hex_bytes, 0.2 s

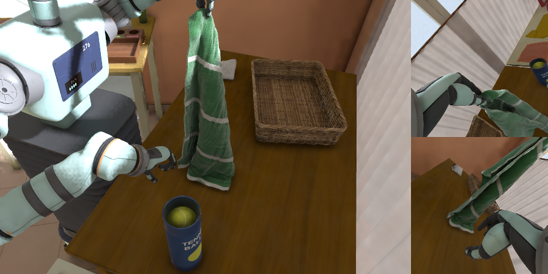R -102 562 445, 10 99 9, 74 -14 66, 26, tips 13 13 105, 13 66 105, 5 37 63. L -4 236 613, 7 100 -5, -76 9 65, 0, tips 12 -38 105, 14 -52 106, 5 -38 52. Base. Camera 1514, 0 70 71, 100 0 0

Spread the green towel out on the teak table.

800800800800800800ADA800800800800800800800800800800800800800800800FE9800800800800800800800800800800800800
